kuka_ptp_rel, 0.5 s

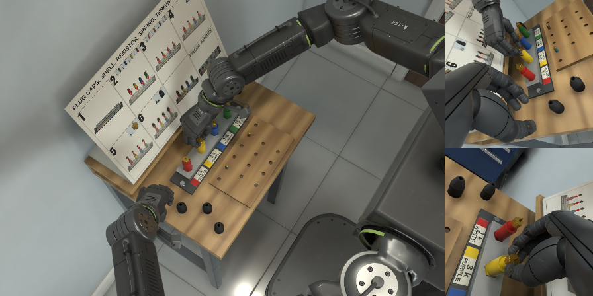R joints 69 21 -94 78 85 -40 -19, 532 29 82, 0 -1 -100, 30 95 -2, 8, tips 12 29 104, 20 50 105, 6 49 105, -8 34 53, -18 33 48. L joints 85 65 -107 102 110 -38 -45, 481 232 143, 0 0 -100, -38 93 0, 21, tips 13 -23 105, 20 -57 106, 5 -56 106, -8 -34 55, -18 -32 50. Torso joints 792. Base. Camera 187 399 1189, 24 -32 -92, -83 -56 -2

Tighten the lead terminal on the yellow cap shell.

R: PTP_REL {A1 -11.31, A2 -4.67, A3 10.71, A4 9.56, A5 -49.10, A6 -31.56, A7 71.73}
R: GRIP(0.0)
R: SET_thumb({thumb_x 2.0, thumb_y 4.2, thumb_z -1.0})
R: SET_index({index_x -0.3, index_y -1.6, index_z -0.2})
R: SET_middle({middle_x -0.8, middle_y -3.2, middle_z -1.4})
R: SET_ring({ring_x -0.5, ring_y -0.2, ring_z -3.7})
R: SET_little({little_x -0.1, little_y 0.1, little_z -3.6})
L: PTP_REL {A1 -0.06, A2 -0.03, A3 0.04, A4 -0.13, A5 0.13, A6 -0.02, A7 -0.16}
L: GRIP(21.4)
